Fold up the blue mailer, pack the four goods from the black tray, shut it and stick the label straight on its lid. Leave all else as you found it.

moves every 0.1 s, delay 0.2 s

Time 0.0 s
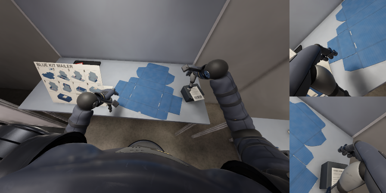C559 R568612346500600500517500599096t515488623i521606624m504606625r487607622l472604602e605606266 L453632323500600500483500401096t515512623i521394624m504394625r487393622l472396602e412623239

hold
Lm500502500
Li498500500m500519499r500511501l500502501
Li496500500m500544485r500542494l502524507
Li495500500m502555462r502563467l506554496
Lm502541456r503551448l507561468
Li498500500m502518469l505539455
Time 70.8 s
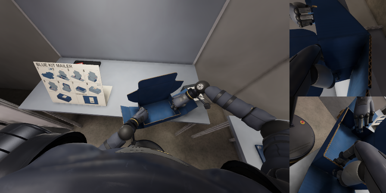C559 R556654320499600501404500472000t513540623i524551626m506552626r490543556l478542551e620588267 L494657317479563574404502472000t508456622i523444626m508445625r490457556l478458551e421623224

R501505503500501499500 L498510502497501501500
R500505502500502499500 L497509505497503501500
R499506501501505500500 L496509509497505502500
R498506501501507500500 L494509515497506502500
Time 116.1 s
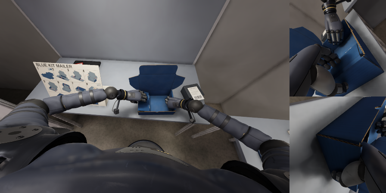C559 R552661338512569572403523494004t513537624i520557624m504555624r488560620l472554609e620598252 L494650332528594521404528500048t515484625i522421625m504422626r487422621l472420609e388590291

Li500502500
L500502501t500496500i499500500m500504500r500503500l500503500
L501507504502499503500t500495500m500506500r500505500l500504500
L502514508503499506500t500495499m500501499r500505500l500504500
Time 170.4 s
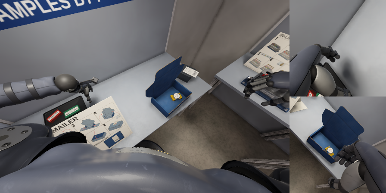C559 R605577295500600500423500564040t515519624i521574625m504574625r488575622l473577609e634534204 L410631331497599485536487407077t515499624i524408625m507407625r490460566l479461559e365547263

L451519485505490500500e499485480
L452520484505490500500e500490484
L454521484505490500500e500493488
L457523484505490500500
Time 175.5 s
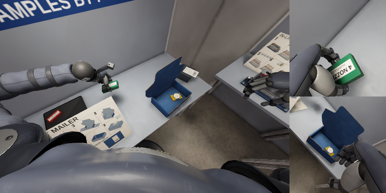C559 R605578295500600500423500564040t515519624i521574625m504574625r488575622l473577609e634534204 L451616342520597488522484404051t514488625i524422625m507422626r490458556l478458551e374558288

L548483484494508498500e527502535
L549486482495506498500e533502536
L549489481496505498500e537502535
L549491479497504499500
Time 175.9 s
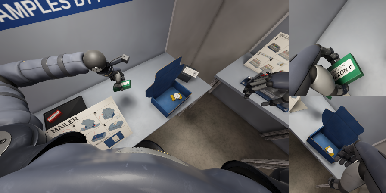C559 R605578295500600500423500564040t515519624i521574625m504574625r488575622l473577609e634534204 L472608336521595475507473404051t515488624i524422625m506422625r490457556l478458551e385559304

L549494478497502500500
L550496478497501501500
L550499479498500502500
L550503481499499503500e561501524
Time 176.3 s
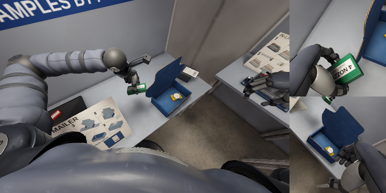C559 R605578295500600500423500564040t515519624i521574625m504574625r488575622l473577609e634534204 L496604326520593469502468405051t515488624i524422625m506422625r490457555l478458551e410561322

L551507483500498503500e565502518
L550513487502496505500t500488499m500506499e567504512
L548519492504494506500e567496507
L544527502505491507500e561494502
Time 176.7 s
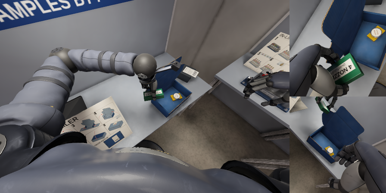C559 R605578295500600500423500564040t515519624i521574625m504574625r488575622l473577609e634534204 L515605318517593468504467406051t515488624i524422625m506422625r490457555l478458551e430561329

L538533512507489507500e556501496
L529537520508488507500e547509492
L522539525509488506500e536521489
L516541529510488506500e529537484
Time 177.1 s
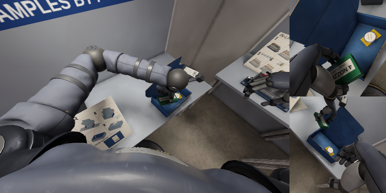C559 R605578295500600500423500564040t515519624i521574625m504574625r488575622l473577609e634534204 L534617319510597477520475405051t515488624i524422625m506422625r490457555l478458551e457561330

L511543528510487506500e525541481
L507544523510488504500e520543478
L504546517509491503500e515543476
L500546508505495502500e508541476
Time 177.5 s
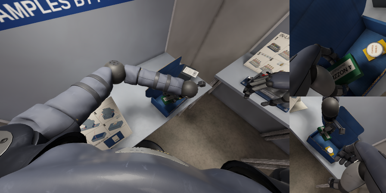C559 R605578295500600500423500564040t515519624i521574625m504574625r488575622l473577609e634534204 L543635331503600491539491408051t515488624i524422625m506422625r490457555l478458551e472574323

L498543503e503534479
L498535501e500527483
L498526500e500520486
L498513499e500512492
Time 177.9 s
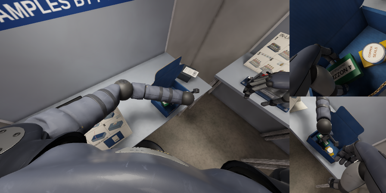C559 R605578295500600500423500564040t515519624i521574625m504574625r488575622l473577609e634534204 L544654336500600499547500412051t515488624i524422625m506422625r490457555l478458551e476591313

L499503500
hold
hold
hold
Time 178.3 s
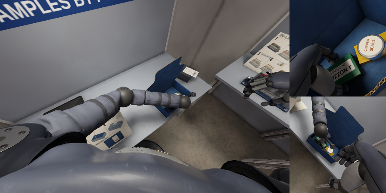C559 R605578295500600500423500564040t515519624i521574625m504574625r488575622l473577609e634534204 L543661336500600500547500412051t515488624i524422625m506422625r490457555l478458551e476596309

L500500500e503492505
Le505484510
Le506481511
Le507481510
